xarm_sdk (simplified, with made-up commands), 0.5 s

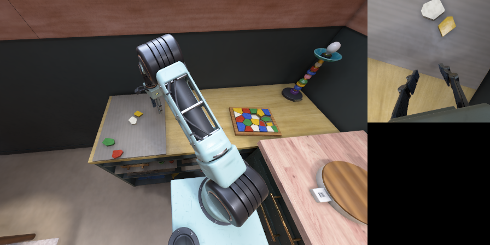R 583 244 903, -1 -1 -100, 84 55 -1, 64. Base. Head -6 54. Camera -8 128 1540, 58 -6 -81, -10 -100 0
arm.set_servo_cartesian([583.5, 243.8, 903.4, -179.4, 0.2, 123.3])
arm.set_gripper_position(397)
base.move(0.0, 0.0, 0.0)
head.move(-5.7, 54.4)

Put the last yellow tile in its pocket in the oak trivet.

arm.set_servo_cartesian([594.3, 365.6, 899.4, -180.2, 0.1, 132.4])
head.move(-5.8, 54.2)
